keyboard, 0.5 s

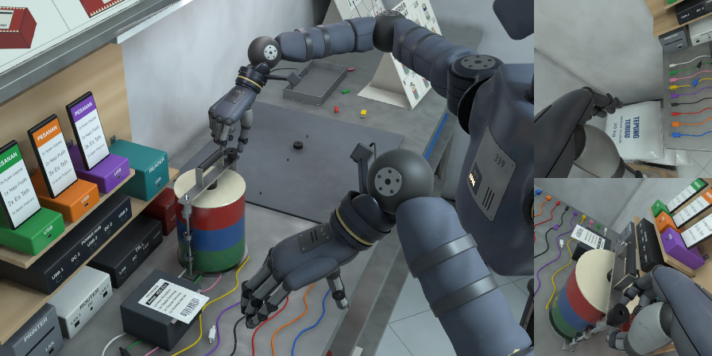R -62 747 1208, -6 99 -12, -65 -13 -75, 21, tips 15 21 125, 15 72 126, 7 44 74, -10 39 65, -21 38 58. L 49 598 598, 0 100 0, 100 0 9, 96, tips 15 12 123, 21 -106 124, 4 -106 125, -13 -107 122, -28 -104 102. Base. Camera 973, 1 56 83, 100 -2 0

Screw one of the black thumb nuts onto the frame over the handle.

R> i4 q53 j7 x9 thumb -1 7 0 index 0 -5 0 little -1 1 2
